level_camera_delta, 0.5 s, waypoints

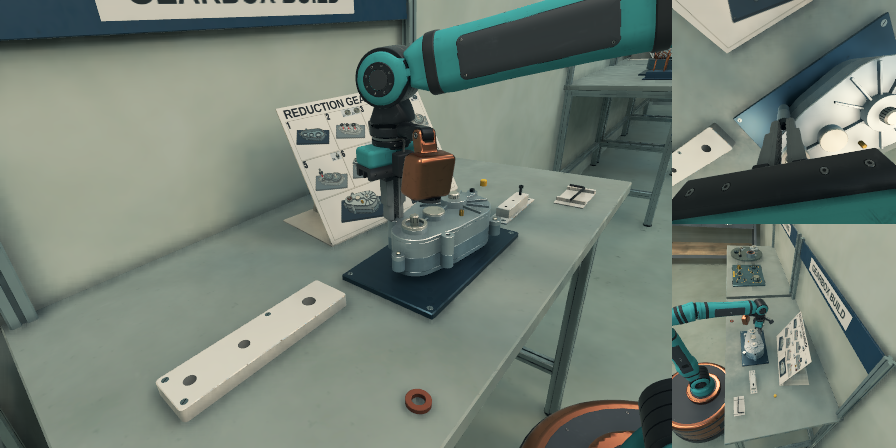R 78 280 631, 0 100 0, 90 0 43, 8. Camera 382, -4 42 91, 100 8 0

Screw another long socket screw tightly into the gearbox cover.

R500500500501637501492
